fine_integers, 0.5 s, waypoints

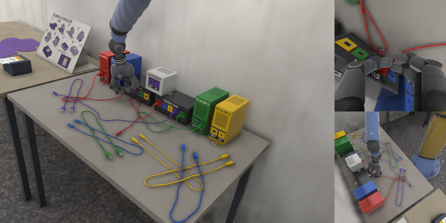R 748 -646 45, 19 -18 -96, 10 98 -16, 0, tips 0 -7 157, 15 19 160, -15 11 161. Base. Camera -518 -732 673, 86 -9 -50, -4 -99 11
74767,-64594,4517,1272,29278,-2574,0,0,-692,15729,1517,1865,16005,-1517,1100,16067,0,0,0

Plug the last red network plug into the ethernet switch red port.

75714,-65555,4607,1390,29217,-2608,0,0,-446,15548,1517,1406,15796,-1517,191,15773,7,-8,2
